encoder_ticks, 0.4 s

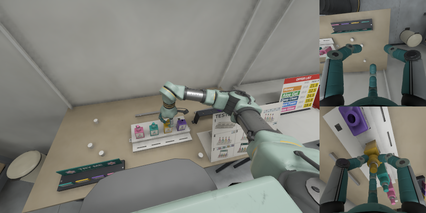R joints 67 33 -79 103 -148 115 83, 471 -145 955, -1 -3 -100, -59 80 -2, 24, tips 0 -19 146, 19 11 146, -17 10 146. L joints 122 83 -96 114 -135 148 89, 335 461 1223, -1 0 -100, -42 91 0, 58, tips 0 37 147, 32 -18 146, -33 -18 147. Torso joints 486. Base. Head -12 48. Camera 103 -14 1520, 66 -14 -74, -21 -98 0
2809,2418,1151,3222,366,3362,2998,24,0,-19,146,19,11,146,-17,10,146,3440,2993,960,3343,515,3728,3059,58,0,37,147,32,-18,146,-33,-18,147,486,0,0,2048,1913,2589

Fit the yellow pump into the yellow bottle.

2795,2420,1174,3214,363,3376,3430,9,1,-6,140,1,2,137,-4,2,139,3442,2992,960,3342,514,3731,3057,58,0,37,146,33,-17,147,-33,-18,146,485,0,0,2048,1913,2589
